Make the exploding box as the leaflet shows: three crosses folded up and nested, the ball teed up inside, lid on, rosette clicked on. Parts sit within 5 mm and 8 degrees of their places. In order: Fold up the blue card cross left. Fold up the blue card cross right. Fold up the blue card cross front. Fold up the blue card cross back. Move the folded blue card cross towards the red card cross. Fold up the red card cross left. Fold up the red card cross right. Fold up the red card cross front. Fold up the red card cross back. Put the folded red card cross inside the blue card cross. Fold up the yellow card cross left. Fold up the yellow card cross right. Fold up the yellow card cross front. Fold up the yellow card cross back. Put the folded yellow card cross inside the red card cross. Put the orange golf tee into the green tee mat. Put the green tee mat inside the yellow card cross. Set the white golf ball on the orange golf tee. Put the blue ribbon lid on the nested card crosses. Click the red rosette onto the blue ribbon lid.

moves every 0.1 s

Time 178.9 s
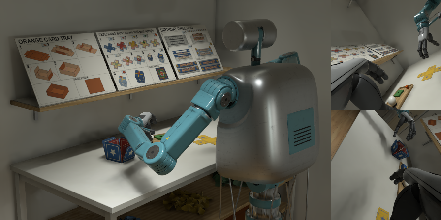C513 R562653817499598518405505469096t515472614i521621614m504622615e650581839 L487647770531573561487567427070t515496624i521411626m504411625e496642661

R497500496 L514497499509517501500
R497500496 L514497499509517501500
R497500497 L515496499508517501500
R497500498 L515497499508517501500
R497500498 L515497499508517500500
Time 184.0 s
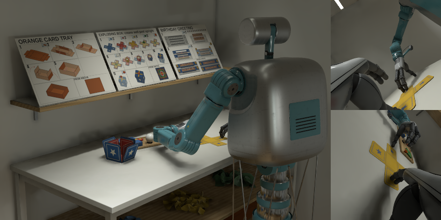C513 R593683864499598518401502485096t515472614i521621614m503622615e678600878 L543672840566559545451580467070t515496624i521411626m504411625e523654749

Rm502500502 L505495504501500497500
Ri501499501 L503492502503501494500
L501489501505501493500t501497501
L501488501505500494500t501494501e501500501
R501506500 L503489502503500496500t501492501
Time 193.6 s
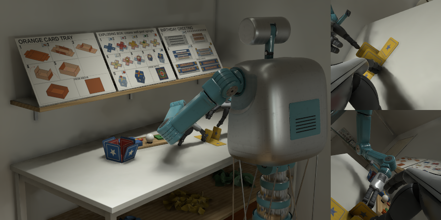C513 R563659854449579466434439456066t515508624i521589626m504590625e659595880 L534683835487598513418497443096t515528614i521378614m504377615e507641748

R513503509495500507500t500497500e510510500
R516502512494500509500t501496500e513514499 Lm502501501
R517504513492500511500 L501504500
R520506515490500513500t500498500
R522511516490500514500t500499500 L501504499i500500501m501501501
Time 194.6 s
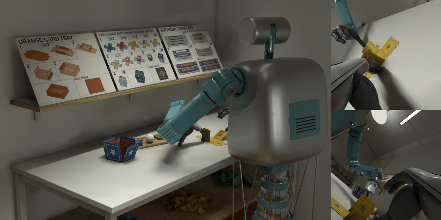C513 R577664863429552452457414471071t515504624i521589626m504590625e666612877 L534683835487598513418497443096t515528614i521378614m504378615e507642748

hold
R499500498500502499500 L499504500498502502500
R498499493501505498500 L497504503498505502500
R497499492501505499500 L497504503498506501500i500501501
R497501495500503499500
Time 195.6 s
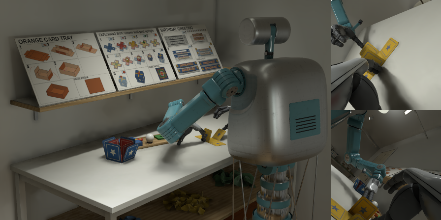C513 R571661858432561460447421470071t515504624i521589626m504590625e669609878 L534682836489598514414497448096t515528614i521379615m505378616e507641750

R483491491504499487500e489475506
R483493493501499488500e483478505
R483495493500500490500e481483504
R484498494498500493500e483491502 L499505499i500499500m500501500
R486499494496500496500t499500500e486499500 L498505499
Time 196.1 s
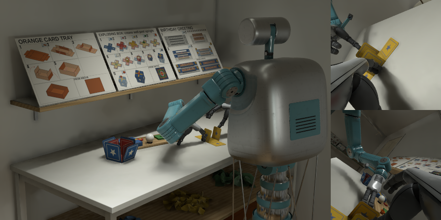C513 R563659854445572459434432469071t515504624i521589626m504590625e661599880 L534683836489598514414497448096t515528614i522379614m504378615e507641750

R488500496493500501500 L497504498
R492501498489501506500 L497504498
R495503499487502510500 L497504498
R497504501488503512500 Li500501501m500503502
R496506500492503509500
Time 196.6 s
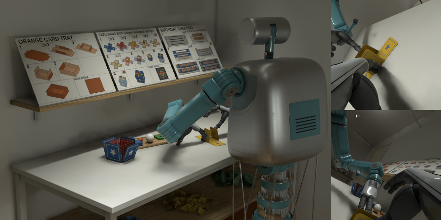C513 R559660853434555448444419485071t515504624i521589626m504590625e657609878 L533683836488598514414497448096t515528614i521377614m504376614e507641749

R493508497496501502500 Li500502501m500504502
R490509495499500498500 L497504499498500502500m500505502
R489510494 Li500503501m500506502
R489511494t501500500 L497503498
R490512494 L495503497i500503502m500507503
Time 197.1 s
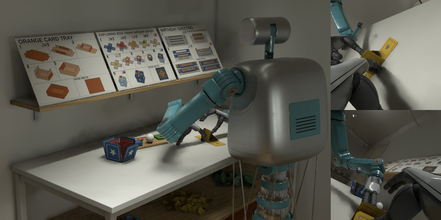C513 R554665850435554447443419487071t515504624i521589626m504590625e652615876 L533683835488598513414497449096t515528613i521378614m504377615e506641750

R491513494 L494503496
R492513495 L493502495i500503502m500506503
R495510497 L494501496m501506503
R497505499
hold
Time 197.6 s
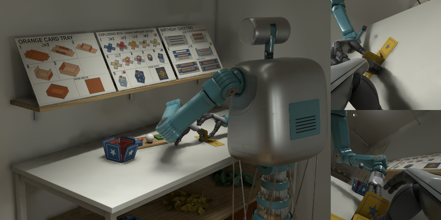C513 R551669848435554447443419487069t516505624i521589626m504590625e648619873 L531682834488598513414496449096t515527614i521380615m504379616e505640748

Rt499499500 L498503499
R500501500
R503498501501500499500t499492500i500506500m500505500 L496500498501500498500t501496503i500506504m501507505
R507494503503500498500t499484499i500511500m500511500 L494495496504500491500t501490506i500511507m500512507
R510491504507500498500t499479496i500514499m500516500 L493491495506501485500t500489506i500511507m500512507
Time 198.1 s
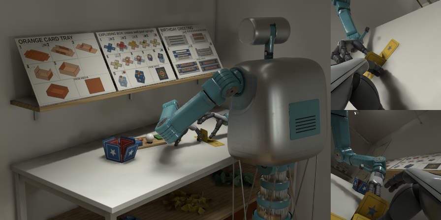C513 R553668849436558450441421484088t515495624i521598626m504597625e650617874 L529681833497599517414506449096t515522618i521387620m504388622e505640746

R512491503512499497500t500486497i500511498m500513499 L494489495507501483500t500491505i500511506m500512505
R513494502515499496500t500495498 L494489496507501483500t500494503i500511504m500511502
R513497502516499495500t500500501 L493490496507501483500t500496503i500511503m500510501
R512499502516499493500 L494490496507501483500t500494503i500508501m500512500
R512499503517499491500 L494491496507501483500t500490502i500510500m500506500
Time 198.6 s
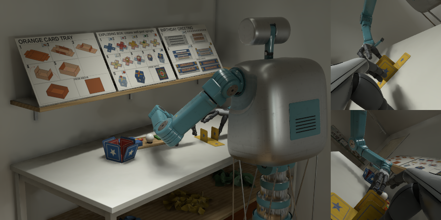C513 R560666851443576468434435462096t515486622i521605624m504608624e658606879 L527674831529591529421540454092t515512623i521403626m504405625e506641740

R507497501514499489500 L494491496508500483500t500488502i500504500m500505500
R498495497510500486500 L494491496508500483500t500490501i500504500m500504500
R490494494508500484500 L494491496507501483500t500495500i500503500
R488493494508500483500 L495491496507501483500t500496500
R489493495508500482500 L495491496507501483500t500496500
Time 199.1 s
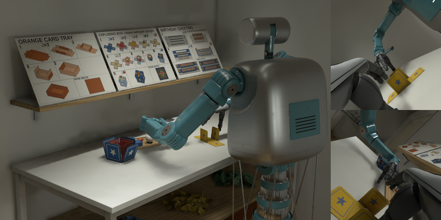C513 R558664850467593483420463452096t515486622i521605624m504608624e649587880 L525669830556572540438569462074t515499625i521410625m504410625e510645740

R489494494507501482500 L495491496507501483500t500498500i500502500m500501500
R491496496506501487500 L496493497506501486500t500489500i500508500m500504500
R496498499503500494500 Lt500499500i500501500m500501500
R499499500501500498500 Lt500500499i500498500m500499500
Lt500503500
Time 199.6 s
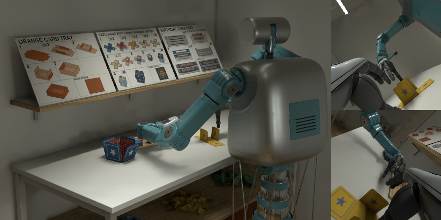C513 R556663849482598490415480451096t515486622i521605624m504608624e635571874 L525666829567560544450580468068t515495624i521412625m504411625e512647743

hold
R501506500502499498500t500506502i500494501m500495501
R503517501504499493500t500512502i500488501m500489501
R502524501506500489500i500489500m500489500
R500526500507500488500t500510500i500493499m500488500e471499484
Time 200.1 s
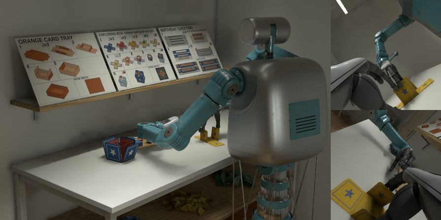C513 R557670849494600496414493450082t515498625i521592626m504597625e627570870 L524666829567560544450580467070t515495625i521411625m504411625e512647743

R500519500506500491500t500503500i500503499m500498500e480505490
R500509500t501517501i500492501m500493501e492503496
Rt500503500i500497500m500496500e498501499
Rt500510500i500493500
Rt501523497i500485499m500491499
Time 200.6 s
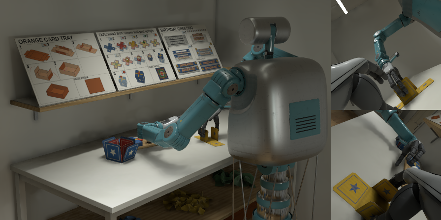C513 R557674849500600500414500450063t515510625i521586626m504589625e622571868 L524666829567560544450580467070t515495625i521411625m504411625e512647743

Rt500500499i500498499m500495500
Rt500499499i500497499m500491500
Rt499496500i500498500m500495500
Rt500502500m500495500
Rt500509500i500494500
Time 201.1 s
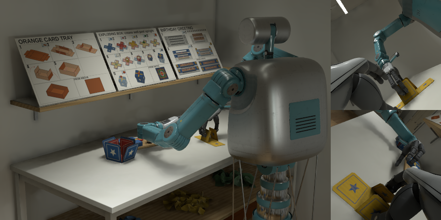C513 R557674849500600500414500450048t515515624i521578625m505579625e622571868 L524666829567560544450580467070t515495625i521411625m504411625e512647743

Rt502523496i500486498m500492499
R500500500500506500500t503532492i500480496m500489498
R500500500500518500500t501519495i500488497m500492498
R500500500500530500500t500505499i500493499m500494499
R500500500500539500500t499493504i500502502m500497501
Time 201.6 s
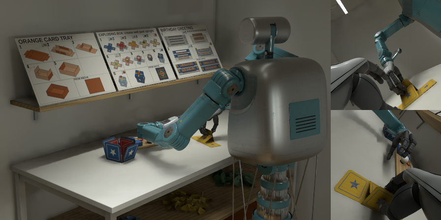C513 R557674850500600500402500480009t517541620i521561623m505568623e625572869 L524666829567560544450580467070t515495625i521411625m504411625e512647743

R500500499500544500500t499484504i500511502m500506501e518526515
R501501500500545500500t499484503i500512502m500508501e517539515
R502501501500545499500t499487502
R500500501501545500500t500492501i500505501e494536499
R499500500501545500500t500495500i500503500m500502500e489543494
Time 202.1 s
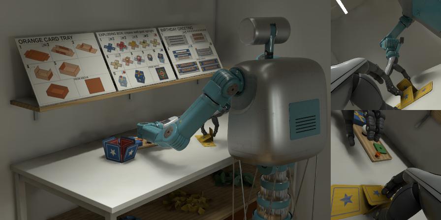C513 R557674849500600499420500560037t515522624i521574625m505575624e629588874 L524666829567560544450580467070t515495625i521411625m504411625e512647743

R500501501501545500500t500496500m500502501
R500501501501535500500i500502500
R499500500501517500500
Rt500498500
hold
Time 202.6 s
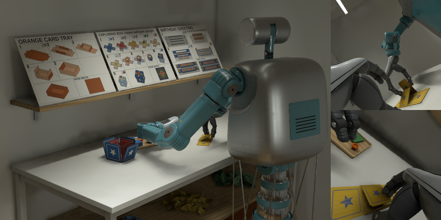C513 R557674849500600500450500587043t515518624i521576625m505577625e623599870 L524666829567560544449580467070t515495625i521411625m504411625e512647743

hold
hold
Ri500501500
R499500500500498500500t500497501i500503500m500502500
R499500500500495500500t500489501i500511501m500510500
R499500501500492500500t500482500i500518500m500518500
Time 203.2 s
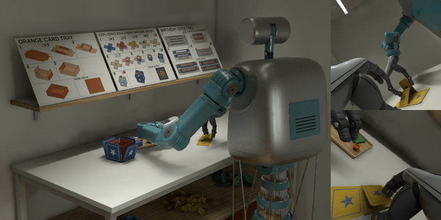C513 R557674849500600500448500586047t515516624i521578625m505578625e624598870 L524666829567560544450580467070t515495625i521411625m504411625e512647743

R498501501500490500500t500482500i500517500m500517500
R497501501500490500500
R498500501500489500500
R498500501500488500500
R497500501500487500500e506493504
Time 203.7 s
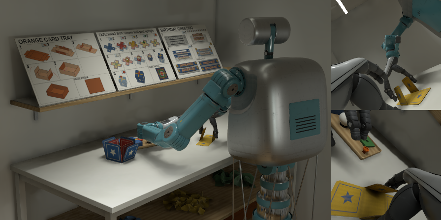C513 R556674850500600500431500573086t515496625i521597626m504597625e627597872 L524666829567560544450580467070t515495625i521411625m504411625e512647743

R497500502500487500500
R497500502499486500500
R497500501499486500500t500505501i500497500m500498500
R498500501500487500500t500501500i500500499m500501500
R498501501500487500500i500501500e505493503
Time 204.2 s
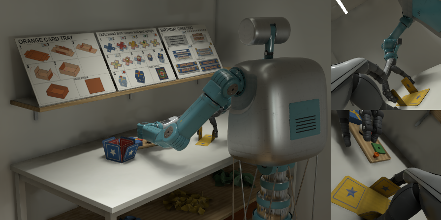C513 R554674851500600500415500553082t515498625i521595626m504596625e631594874 L524666829567560544450580467070t515495625i521411625m504411625e512647743

R497501502500486501500t500498499i500502500
R496500502500484501500
R496500502500483500500
R497500501500486500500
R498500501500490500500
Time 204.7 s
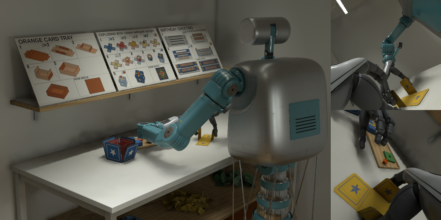C513 R553675852500600500404500527086t515496624i521597626m504598625e633590875 L524666829567560544450580467070t515495625i521411625m504411625e512647743

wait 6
R500500499
hold
hold
hold
R501503501499501500500t500506500i500495500m500495500
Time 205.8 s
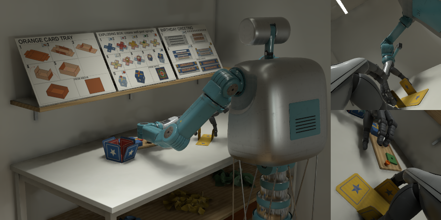C513 R552675852500600500403500523086t515496624i521597626m504598625e633590875 L524666829567560544450580467070t515495625i521411625m504411625e512647743

R502506503499503500500t500512500i500489500m500489500
R502506503500503500500t500513500i500489500m500488500
R501505502500502500500t500511500i500489500m500488500
Rt500508500i500496500m500498500
R500501501t501524497i500485499m500492499
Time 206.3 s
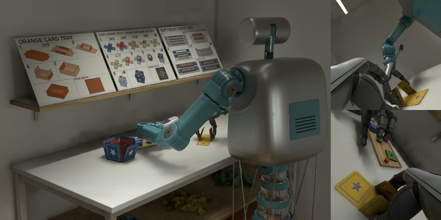C513 R553677852500600499404500527057t515511624i521583626m505583625e633592875 L524666829567560544450580467070t515495625i521411625m504411625e512647743

Rt503538490i499475495m500487497e497496499
Rt503534490i499476495m500487497
Rt502525493m500488498
R501502500500501499500t501516497i500486498m500491499
R502502500500507499500t501508499i500491499m500494500
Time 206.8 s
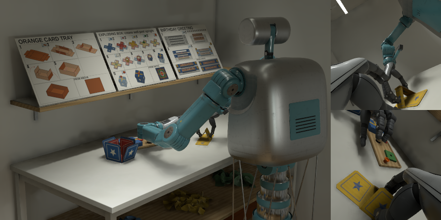C513 R553677853500600500404500527037t515524624i521575625m504577625e633591875 L524666829567560544450580467070t515495625i521411625m504411625e512647743

R503502499500513499500t500504500i500496500m500497500
R503502499500516500500t500502500i500499500m500499500
R503502498500516500500
R504502498500516499500t501501500i500499500m499500500
R504502498500516499500t501500500i501500500
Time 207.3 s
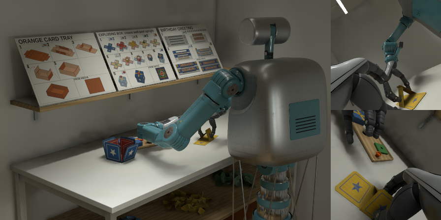C513 R554677852500600500415500552040t514521624i521575625m504577625e632596874 L524666829567560544450580467070t515495625i521411625m504411625e512647743

R503502498500516500500t501499500e493505496
R503502498500516500500i500501500
R503501499500516499500t501499500
R503501499500516499500
R503501498500515500500i500499500m500498500
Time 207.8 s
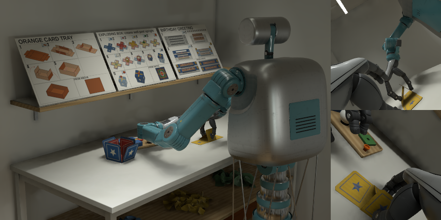C513 R556677852500600500434500575042t515520624i521576625m504577625e627599872 L524666829567560544450580467070t515495625i521411625m504411625e512647743

R503500499500514500500t500501500
R502500499500514500500
R502501499500512500500t500501500e492503495
R501500500500507500500
R501500500
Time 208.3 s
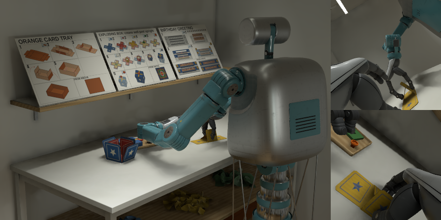C513 R557677851500600500452500588041t515519624i521575625m504576625e624601870 L524666829567560544450580467070t515495625i521411625m504411625e512647743

hold
hold
R499490500501495499500t500499500i500501500 L501500501
R500480500501490499500t498488501i500512500m500511500 L503501503
R501473500502486499500t500469498i500532496m500528498 L504501504
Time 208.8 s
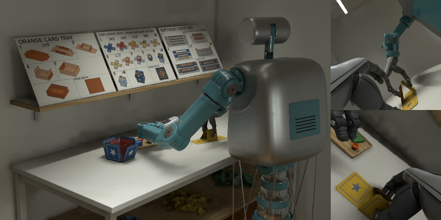C513 R557673851501600500446500584046t515517625i521578625m504578625e625598871 L525666829567560544450580467070t515495625i521411625m504411625e512647743

R503471501502484498500t500457491i500537493m500539493e512473509 L505501505
R508475503502482498500t500466489i500533489e517474510 L506502505
R514482506502482498500t499481491m500519493e524479511 L506502506500501499500
R522490509502483498500t499493495i500508495m500510495e529485511 L507502507
R527496511502483498500t501497498 L507502508
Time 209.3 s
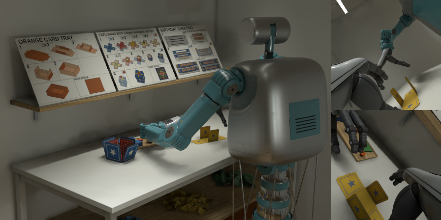C513 R562662853503600505424499565096t514473615i521620615m504618618e636587876 L528666832568559543450580468070t515495625i521411625m504411625e514648746

R530501512502482498500 L507503507
R531502513502482498500 L507502506
R532503513502483497500 L507501506
R532504513502483497500e540490503 L506501506
R530505512502483498500e538489501 L505502505500501499500
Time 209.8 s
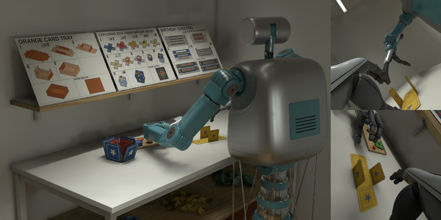C513 R580663860504599511406500533096t515472614i521621614m504622615e659582880 L532668836568559543450580468070t515495625i521411625m504411625e516649748

R527508511502483498500e535499499 L505502504
R521514508502483498500e530509499 L505501504
R515520506502483498500e520513499 L504501504
R509525503502484497500e510516500 L503502504
R503526501501485498500e502518500 L502501503
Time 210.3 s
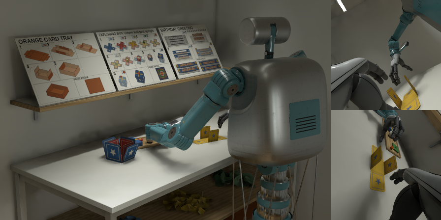C513 R591671864504599516400504502096t515472614i521621614m504622615e672587880 L534669838569559543450581468070t515495625i521411625m504411625e517649750

R501522501501488499500e500516500 L502500503
R500516500501492499500e497511500 L502500502
R500508500501496499500 L501500501
R500503500
hold
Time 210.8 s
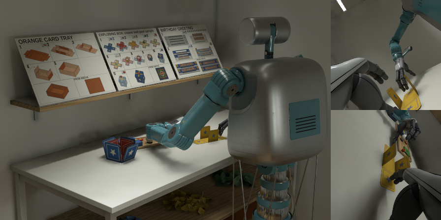C513 R591678864503598518401505489096t515472614i521621614m504622615e671591880 L535669839569559543450581468070t515495625i521411625m504411625e517649751

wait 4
R500499500
hold
hold
hold
R501507501 L505506502501500500500
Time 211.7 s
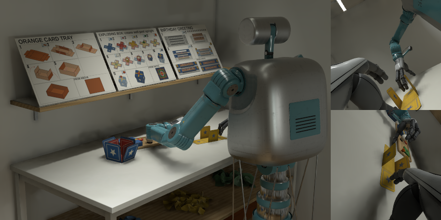C513 R591678864503598518401505489096t515472614i521621614m504622615e671591880 L535669839569559543450581468070t515495625i521411625m504411625e517649751

R502514502499499501500 L510511504
R501514501 L510511505
R501510500 L506507504
R501507500500500499500 L505504503
Rm501499501 L506503504t500502500
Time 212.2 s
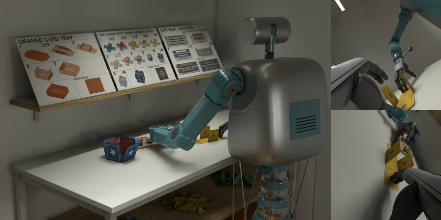C513 R591682865500598517401503488096t515472614i521622613m503623614e672595879 L539672841569558543450581469067t515493625i521411625m504411625e520651753

R500506500m502499501 L506502505t500503499
Ri501499501m502499502 L506501504t500504499
L506499504501500499500t499504499
L505495503502500497500t499502500
L503492502503500495500
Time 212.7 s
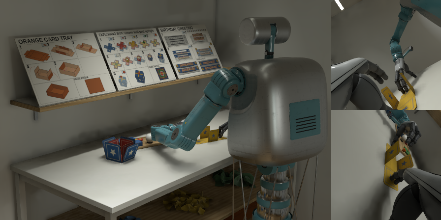C513 R591683865499598518401502488096t515472614i521621614m503622615e673595879 L541671842569558544451581469074t515500624i521411625m504411625e520651753

Rm502500501 L501489501505500493500t499498501
L501488501505500493500t500495501
L503488503t500494501
Ri500499501 L507489505500501500500t500491501e497499499
Rm502500502 L510489506497501503500t500490501
